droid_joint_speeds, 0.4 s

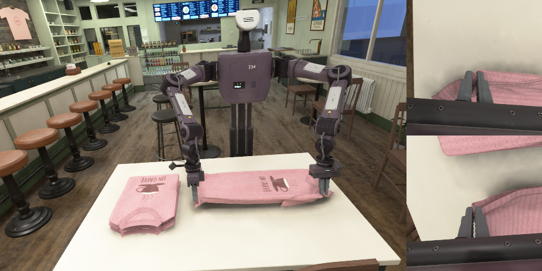R joints 91 31 -126 66 -46 6 37, 633 -264 102, 22 1 -97, -97 -6 -22, 3. L joints 87 41 -122 76 -47 -3 -48, 585 289 80, 22 2 -97, 7 -100 0, 7. Torso joints 834. Base. Camera 1413 -145 752, -91 -8 -42, -5 100 -7

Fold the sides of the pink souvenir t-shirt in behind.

[-0.26, -0.28, -0.01, -0.57, 0.13, 0.16, -0.11, 0.95, -0.24, -0.25, 0.00, -0.49, 0.18, 0.13, -0.11, 0.93, 0.000, 0.000, 0.000, 0.000]
